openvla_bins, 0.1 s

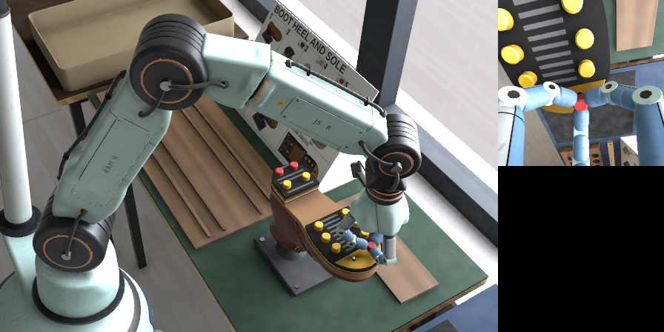R 214 146 1133, 0 70 72, 98 14 -13, 11, tips 0 -14 131, 12 6 132, -12 7 131. Base. Camera 1947, 1 -70 -72

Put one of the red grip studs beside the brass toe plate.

128 129 129 128 128 128 0 128 128 128 128 128 128 128 128 128 128 128 128
